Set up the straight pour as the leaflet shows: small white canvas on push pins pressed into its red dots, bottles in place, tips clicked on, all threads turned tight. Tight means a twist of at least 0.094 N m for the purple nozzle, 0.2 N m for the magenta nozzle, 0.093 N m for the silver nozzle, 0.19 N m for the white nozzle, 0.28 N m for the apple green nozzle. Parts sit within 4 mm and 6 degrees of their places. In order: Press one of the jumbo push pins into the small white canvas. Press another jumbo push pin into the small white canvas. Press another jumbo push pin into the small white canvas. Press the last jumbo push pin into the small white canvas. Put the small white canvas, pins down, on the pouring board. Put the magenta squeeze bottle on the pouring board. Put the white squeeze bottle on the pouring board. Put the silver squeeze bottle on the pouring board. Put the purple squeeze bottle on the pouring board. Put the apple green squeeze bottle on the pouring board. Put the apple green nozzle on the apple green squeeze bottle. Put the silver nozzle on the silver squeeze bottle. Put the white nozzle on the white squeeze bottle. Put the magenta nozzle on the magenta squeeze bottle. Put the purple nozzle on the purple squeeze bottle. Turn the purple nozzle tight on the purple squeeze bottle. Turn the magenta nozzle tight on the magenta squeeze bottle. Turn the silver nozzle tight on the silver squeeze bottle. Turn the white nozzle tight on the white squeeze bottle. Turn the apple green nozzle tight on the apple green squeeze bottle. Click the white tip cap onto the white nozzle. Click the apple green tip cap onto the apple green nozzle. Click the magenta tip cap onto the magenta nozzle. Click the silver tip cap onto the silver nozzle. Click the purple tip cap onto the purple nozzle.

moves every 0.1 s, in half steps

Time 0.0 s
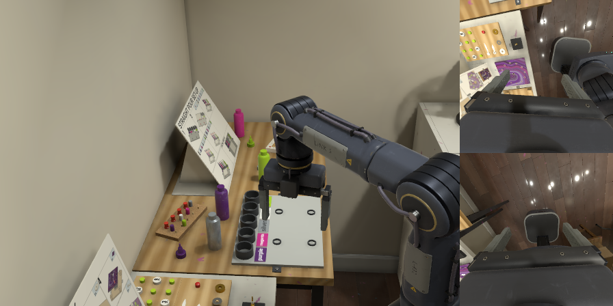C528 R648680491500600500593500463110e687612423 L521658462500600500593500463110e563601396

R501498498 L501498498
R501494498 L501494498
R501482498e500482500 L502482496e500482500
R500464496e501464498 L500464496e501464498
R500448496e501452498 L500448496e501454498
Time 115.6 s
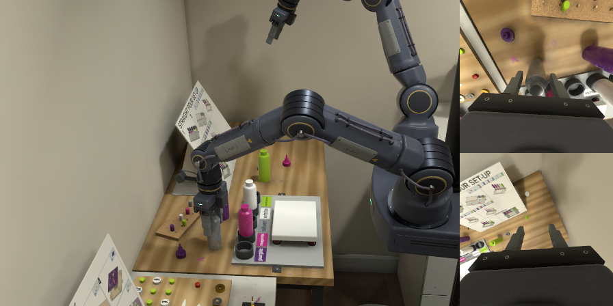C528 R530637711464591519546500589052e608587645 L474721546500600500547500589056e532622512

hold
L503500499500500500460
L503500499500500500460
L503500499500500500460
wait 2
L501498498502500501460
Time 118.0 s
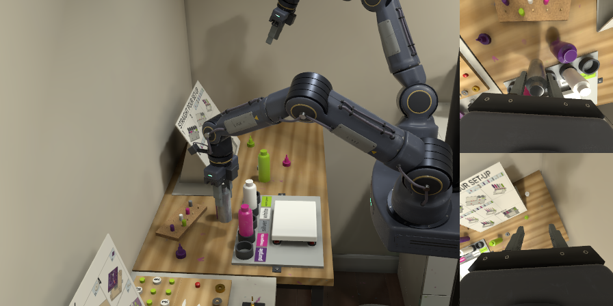C528 R530637711464591519546500589052e608587645 L484710564500600500555500583040e537615519

L589474520500512500500
L581486505500510500500e529462484
L561498501501508498500
L535508498
L516510499
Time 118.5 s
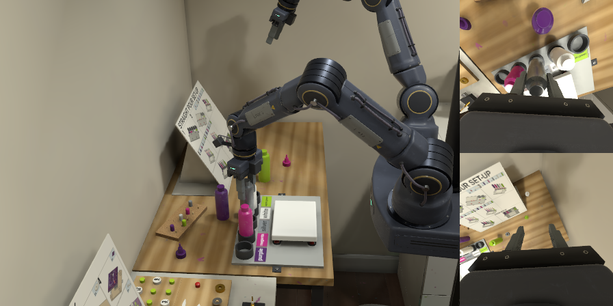C528 R530637711464591519546500589052e608587645 L499708566500600501561499579040e543606517

L505508498
hold
hold
hold
L501504498
L501514498
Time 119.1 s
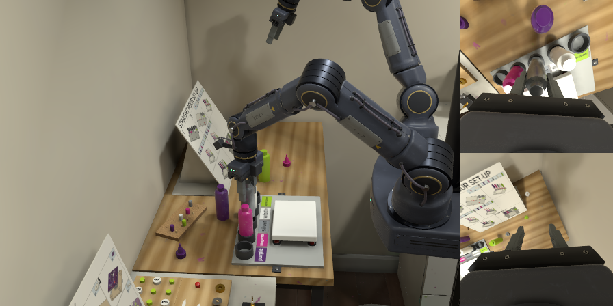C528 R531637711464591519546500589052e608587645 L499710566500600501561499579040e543607517

L501532498
L501542498
L502540496
L502528496499500502512
L503514499
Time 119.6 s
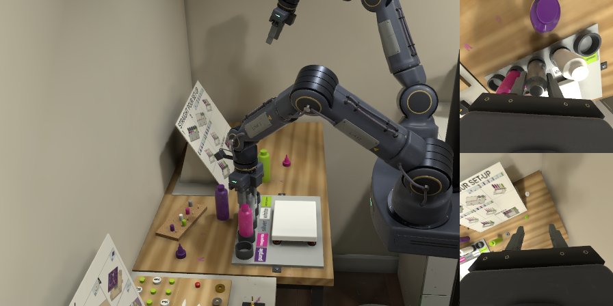C528 R530637711464591519546500589052e608587645 L499719566500600500561500579040e540611520

hold
L501500498
hold
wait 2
L501488498
L500476500
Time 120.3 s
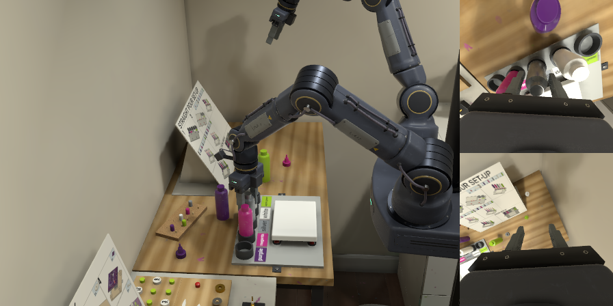C528 R530637711464591519546500589052e608587645 L499718566500600500561500579052e540611520

L495454504
L488438510500500500504
L474432520
L460440533
L442464549500502500500
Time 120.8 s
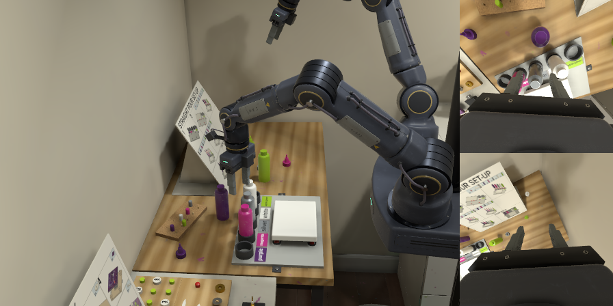C528 R531637711464591519546500589052e608587645 L492704572500600500561500579056e542608521

L432488555
L440510550
L452520540
L473524522
L488518510
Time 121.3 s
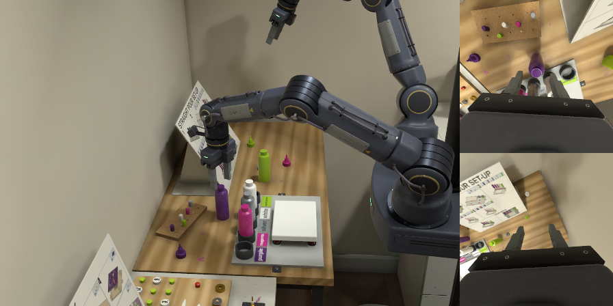C528 R530637711464591519546500589052e608587645 L480707582500600500562500579056e535621532

hold
hold
L502500496
hold
hold
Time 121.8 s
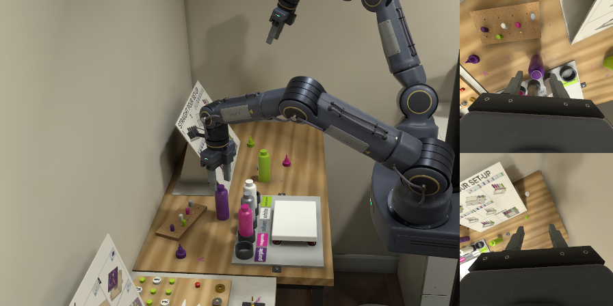C528 R531637711464591519546500589052e608587645 L480708582500600500562500579056e535622533

L501508498
L501520498
L502538496
L502548496
L502548496
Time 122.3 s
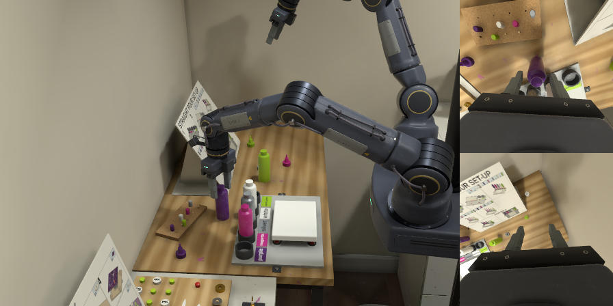C528 R531637711464591519546500589052e608587645 L480715582500600500562500579056e533625533

L501540498
L501526498501498503500
L504516497
hold
L501500498
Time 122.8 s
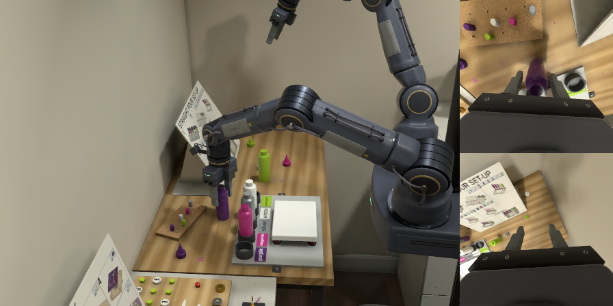C528 R531637711464591519546500589052e608587645 L480722582499600500561501579056e532627534

hold
L501498498501500498460
L501500498500500500460
L501500498500500500460
L503500499500500500460
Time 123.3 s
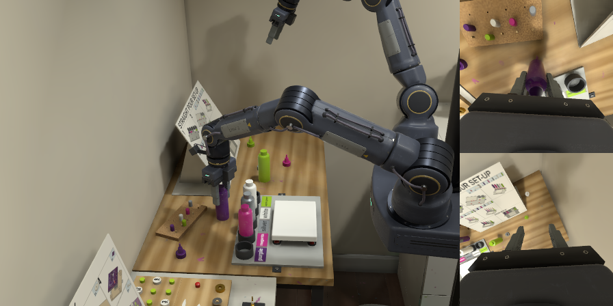C528 R531637711464591519546500589052e608587645 L480722582499600500561500579040e532628534

L503498499500500500460
hold
hold
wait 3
L502490496
L500482496
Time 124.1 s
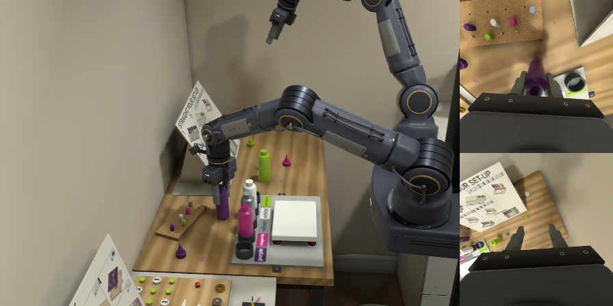C528 R530637711464591519546500589052e608587645 L480722582499600500561501579039e532628534

L499472486
L494468472
L489464449
L484468428e499482447
L485474408
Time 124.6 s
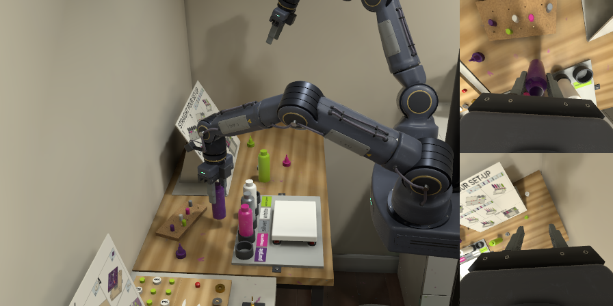C528 R531637711464591519546500589052e608587645 L477714573499600500561500579039e533623527

L488478399
L502480397
L517480400
L535478408
L551478416
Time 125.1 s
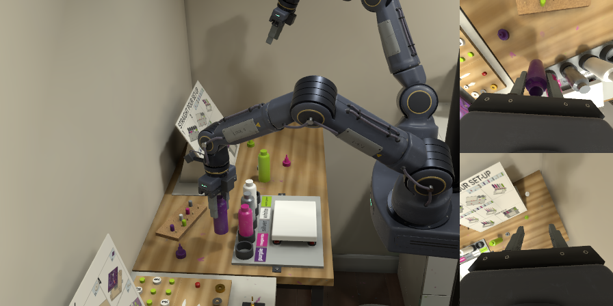C528 R530637711464591519546500589052e608587645 L481709545499600500561501579039e538613509

L564482430
L568488441
L557496456
L544506469
L525510484
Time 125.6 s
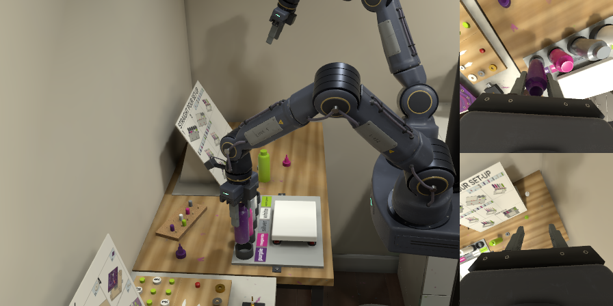C528 R531637711464591519546500589052e608587645 L494708534499600500561501579039e548603499

L511510492
L502506496
hold
hold
hold
L502504501
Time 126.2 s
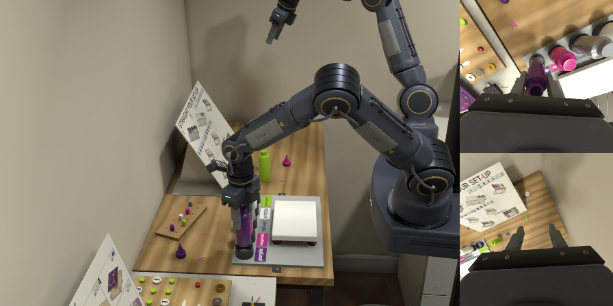C528 R530637711464591519546500589052e608587645 L495709533499600500561501579039e548603499

L502514501
L502530501
L502542501
L502540501
L503530499500500500513
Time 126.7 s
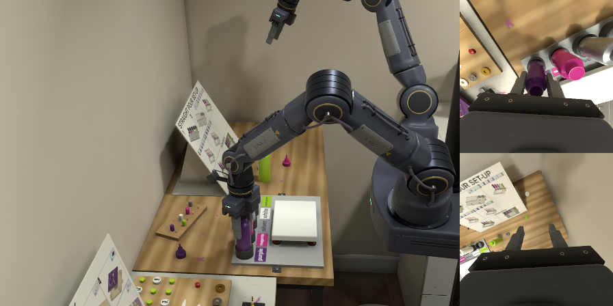C528 R530637711464591519546500589052e608587645 L495718534500600500561500579039e544607500

L503514499
L503504499
hold
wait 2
R502492496 L501490498
R501488494 L501480498
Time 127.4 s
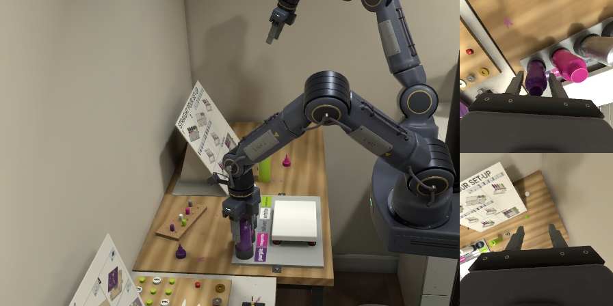C528 R530637711464591519547500589052e608587645 L495719534500600500561500579052e543607501

R499492484498500499500 L503460499
R496506469497500496504 L505442498
R492530446497500494500 L513432489
R489552431496500491500e493492474 L527438474
R487568418495500488500 L546456456
